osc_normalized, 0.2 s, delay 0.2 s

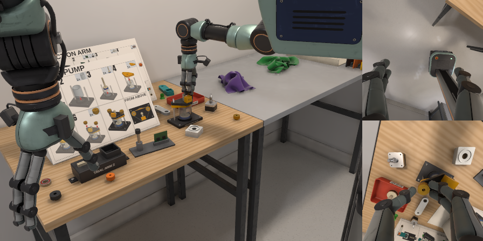R 535 -446 120, 0 0 -100, -8 100 0, 25, tips 0 -22 146, 12 20 147, -12 21 147. L 376 356 265, 0 0 -100, 0 -100 0, 126, tips 0 75 145, 12 -74 147, -12 -74 147. Base. Camera 4 639 586, 42 -79 -45, -89 -45 -5

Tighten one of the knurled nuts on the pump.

[0.002, 0.004, -0.012, 0.001, 0.002, 0.620, 0.60, 0.000, 0.000, 0.000, 0.000, 0.000, 0.000, 0.000, 0.000, 0.000, 0.000, 0.000, 0.000, 0.000, 0.000, 0.000, -1.00, 0.000, 0.000, 0.000, 0.000, 0.000, 0.000, 0.000, 0.000, 0.000, 0.000, 0.000, 0.000]
